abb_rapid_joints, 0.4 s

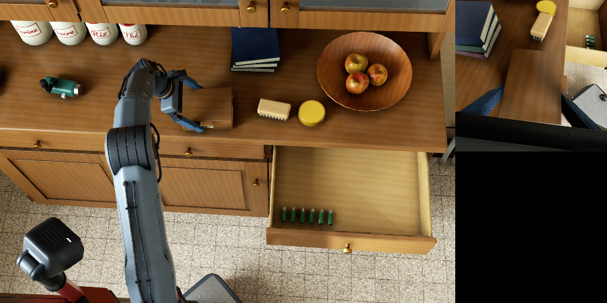R joints -57 51 78 -37 57 121, 530 513 921, 42 -27 -87, -65 -76 -7, 128. Torso joints 683. Camera 85 -339 2593, 22 37 -90, 76 -64 -7
MoveAbsJ [-56.7,51.3,78.2,-36.9,56.5,120.8], vmax, fine, tool0;
g_MoveTo 128.0;
Set_torso [682.6];

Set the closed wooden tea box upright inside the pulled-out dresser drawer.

MoveAbsJ [-56.7,51.3,78.6,-37.4,56.1,121.3], vmax, fine, tool0;
